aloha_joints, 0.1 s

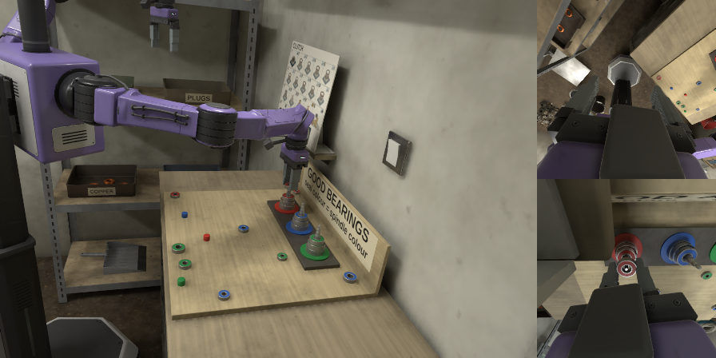R joints 84 66 90 69 -59 -101 60, 548 -510 976, 0 0 -100, -44 -90 0, 33. L joints 150 7 48 69 12 -115 79, 492 50 1317, 0 0 -100, 0 -100 0, 94. Torso joints 819. Base. Camera -412 -1122 1481, 74 54 -40, 62 -78 11
[2.620, 0.115, 0.843, 1.205, 0.211, -2.008, 1.377, 1.00, 1.469, 1.155, 1.569, 1.212, -1.029, -1.765, 1.055, 0.36, 0.819, 0.000, 0.000, 0.000]

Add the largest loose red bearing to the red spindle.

[2.621, 0.116, 0.843, 1.207, 0.210, -2.007, 1.378, 1.00, 1.439, 1.148, 1.550, 1.202, -1.053, -1.700, 1.029, 0.24, 0.819, 0.000, 0.000, 0.000]
